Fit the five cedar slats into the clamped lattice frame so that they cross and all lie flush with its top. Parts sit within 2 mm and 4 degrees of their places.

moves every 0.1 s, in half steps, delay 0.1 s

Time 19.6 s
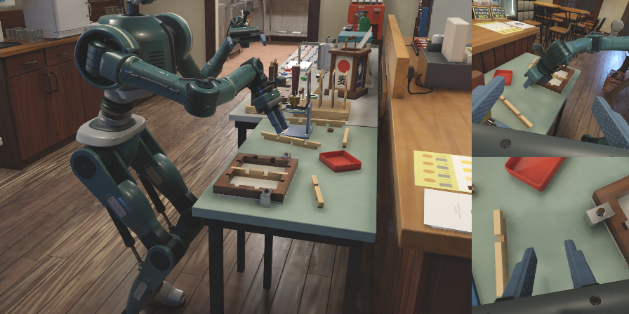C521 R539617605548584474453500412036e478576550 L511558675512520403401509489110e463609738

R549500583486510475500e528472610
R548510564488508478500e514494598
R541520541492504485500
R527522518496502493500
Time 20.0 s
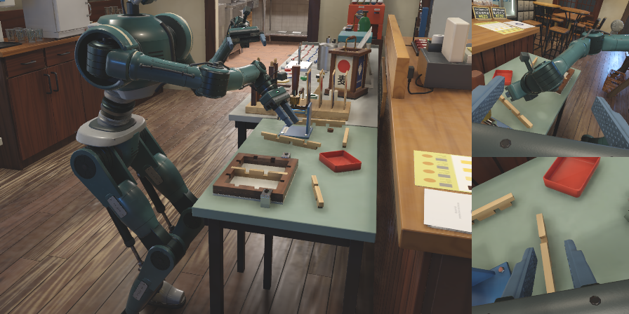C521 R550619622559571463447500415036e484569576 L512558675512520403401508489110e463609738

R513518502
R504510499
hold
hold
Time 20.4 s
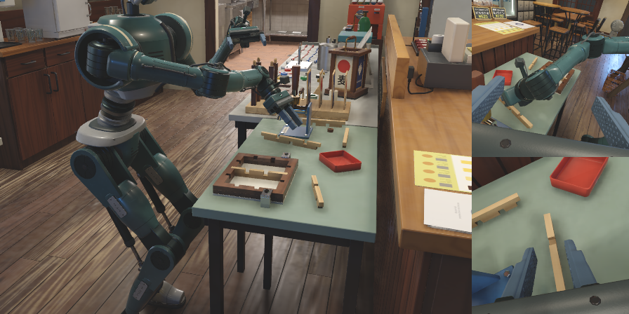C521 R552621622560571462446500416036e484571578 L511558675512520403401508489110e463609738

hold
R503510497
R507522496
R510536493
R512544492500498500500
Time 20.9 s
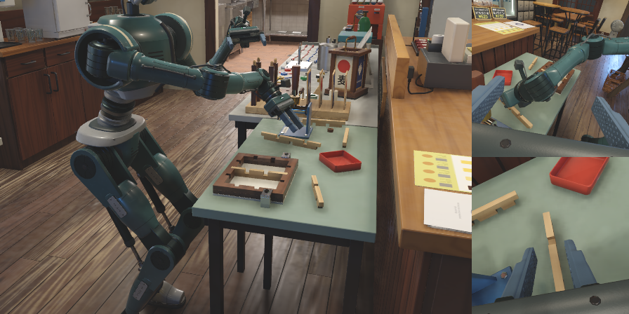C521 R553624622560571462446500416036e484572579 L511558675512520403401508489110e463609738

R509542495
R506536497
R503524500
R500516500
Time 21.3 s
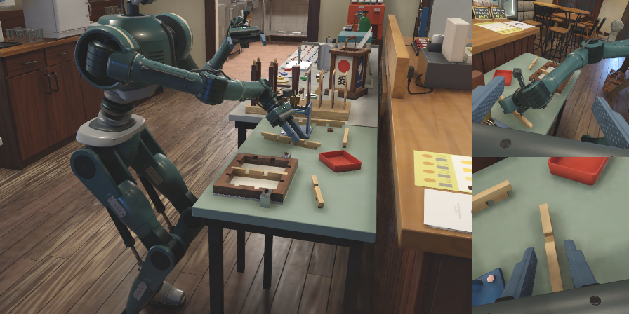C521 R555633621560571462447500415036e483576580 L511558675512520403401508489110e463609738

hold
R500502500
R500500500500500500464
hold
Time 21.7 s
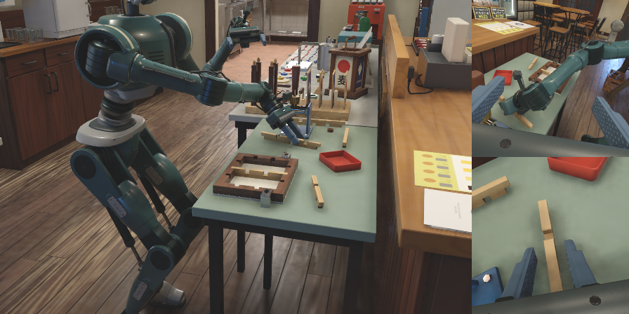C521 R554634621560571463447500415035e483577580 L511558675512520403401508489110e463609738

hold
hold
hold
hold
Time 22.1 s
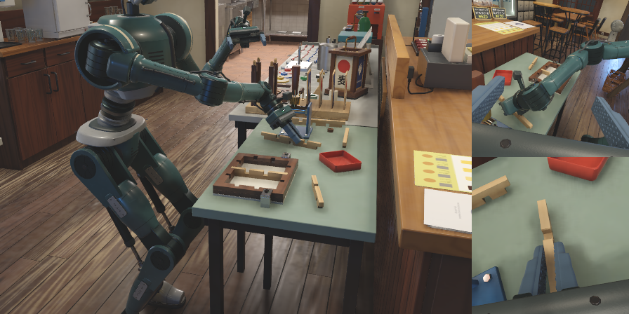C521 R554634621560571463447500415011e483577580 L511558675512520403401508489110e463609738

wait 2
R500490500
R500478500
R500458500
R497444497500498500500
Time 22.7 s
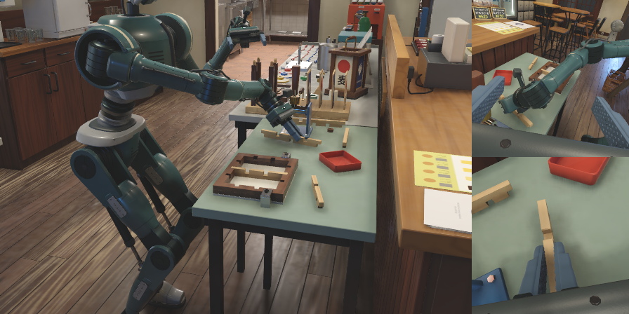C521 R554631621560571463447500415011e483576580 L511558675512520403401508489110e463609738

R491438487500488500500
R484442474500476500500
R479460462499468501500
R476480459499466501500
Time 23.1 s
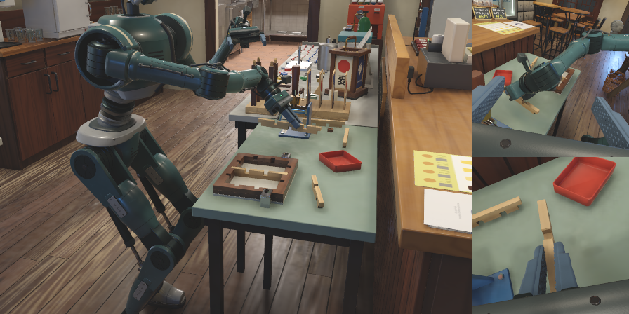C521 R552618617564570470458500409011e484569570 L511558675512520403401508489110e463609738

R475494461499464501500
R474498459500462500500
R474502459500462500500
R472502458499462501500
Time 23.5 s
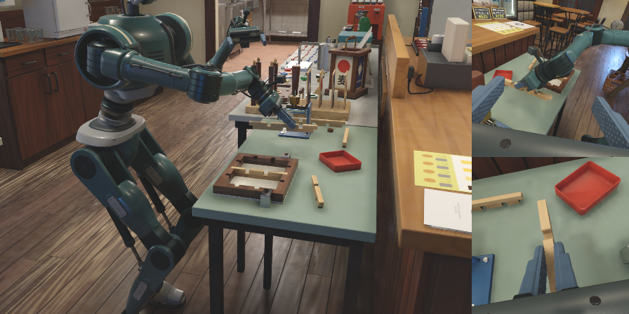C521 R546617609570570488483500401011e480566550 L511558675512520403401508489110e463609738

R472500458499462501500
R471500459500464503500
R471502459500464503500
R471502459499462501500e445478431
